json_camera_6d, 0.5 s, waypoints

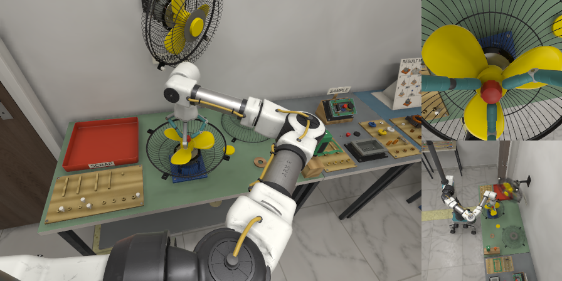R -95 12 880, -6 70 71, 86 39 -32, 34, tips 0 -23 167, 20 12 167, -20 12 167. Base. Camera 1601, 6 -69 -72
{"arm": {"position": [-0.095, 0.012, 0.880], "rotation": [0.503, -0.599, 0.623, 0.863, 0.394, -0.317], "gripper": 0.034, "thumb": [0.000, -0.023, 0.167], "index": [0.020, 0.012, 0.167], "middle": [-0.020, 0.012, 0.167]}, "base": [0.000, 0.000, 0.000]}

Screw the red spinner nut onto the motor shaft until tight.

{"arm": {"position": [-0.094, 0.012, 0.880], "rotation": [0.608, -0.543, 0.579, 0.792, 0.468, -0.393], "gripper": 0.024, "thumb": [0.000, -0.018, 0.167], "index": [0.016, 0.010, 0.167], "middle": [-0.016, 0.009, 0.167]}, "base": [0.000, 0.000, 0.000]}
